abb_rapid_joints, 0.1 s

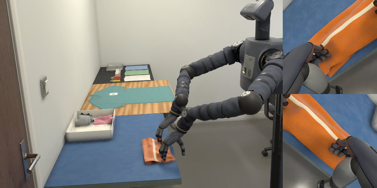R joints 68 18 -98 87 40 -65 81, 549 -6 23, -14 3 -99, 99 5 -13, 76, tips 15 2 125, 21 93 125, 4 93 125, -13 93 122, -28 94 107. L joints 67 43 -94 93 47 -51 57, 565 181 23, -14 -1 -99, -98 16 14, 76, tips 15 -2 125, 21 -92 125, 4 -93 125, -12 -93 121, -28 -94 108. Torso joints 736. Base. Camera 863 1680 748, -10 -96 -26, -99 12 -6
T_ROB_R: MoveAbsJ [68.5,18.3,-97.8,86.8,40.2,-65.5,80.7], vmax, fine, tool0;
T_ROB_R: g_MoveTo 75.9;
T_ROB_R: Set_thumb [14.7,1.6,124.5];
T_ROB_R: Set_index [21.1,92.6,125.2];
T_ROB_R: Set_middle [4.1,92.6,125.4];
T_ROB_R: Set_ring [-12.7,92.8,121.8];
T_ROB_R: Set_little [-27.9,94.2,107.4];
T_ROB_L: MoveAbsJ [67.0,43.4,-94.2,92.8,47.4,-50.8,56.7], vmax, fine, tool0;
T_ROB_L: g_MoveTo 75.6;
T_ROB_L: Set_thumb [14.7,-1.8,124.7];
T_ROB_L: Set_index [21.2,-92.3,125.2];
T_ROB_L: Set_middle [3.8,-92.6,125.3];
T_ROB_L: Set_ring [-12.3,-92.7,121.3];
T_ROB_L: Set_little [-27.5,-93.8,107.5];
Set_torso [735.8];
Set_base [0.0,0.0,0.0];

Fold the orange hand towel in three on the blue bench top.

T_ROB_R: MoveAbsJ [67.7,19.5,-98.5,92.4,38.5,-68.4,84.3], vmax, fine, tool0;
T_ROB_R: g_MoveTo 75.0;
T_ROB_R: Set_thumb [14.8,1.7,124.6];
T_ROB_R: Set_index [21.1,92.4,125.2];
T_ROB_R: Set_middle [3.8,91.7,125.7];
T_ROB_R: Set_ring [-12.6,92.4,121.7];
T_ROB_R: Set_little [-27.9,94.3,107.3];
T_ROB_L: MoveAbsJ [66.0,46.6,-94.6,99.1,44.5,-52.5,60.1], vmax, fine, tool0;
T_ROB_L: g_MoveTo 75.1;
T_ROB_L: Set_thumb [14.5,-1.8,124.7];
T_ROB_L: Set_index [21.1,-92.8,125.1];
T_ROB_L: Set_middle [4.8,-91.6,125.3];
T_ROB_L: Set_ring [-12.3,-92.8,121.2];
T_ROB_L: Set_little [-27.5,-94.0,107.6];
Set_torso [734.7];
Set_base [-0.2,0.0,0.0];
